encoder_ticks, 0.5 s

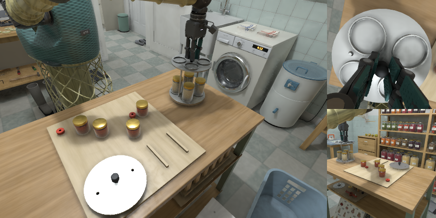R joints 110 11 71 73 113 83 -109, 850 95 232, 0 0 -100, -25 -97 0, 21. Torso joints 631. Base. Camera 1171 -624 565, -41 64 -65, 82 57 3
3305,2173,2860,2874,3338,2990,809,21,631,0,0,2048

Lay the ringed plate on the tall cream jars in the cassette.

3295,2174,2854,2881,3331,2978,814,15,631,0,0,2048
